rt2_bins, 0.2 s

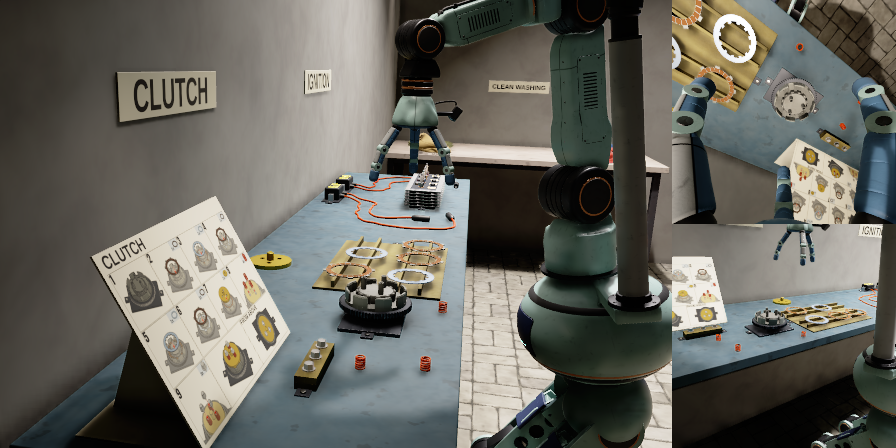R 312 148 274, 0 0 -100, 0 100 0, 142, tips 0 -82 147, 71 41 147, -71 41 147. Base. Camera 290 1419 476, 13 -96 -24, -99 -14 3

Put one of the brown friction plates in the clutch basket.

0 134 120 118 128 128 129 0 128 128 128 128 128 128 128 128 128 128 128 128
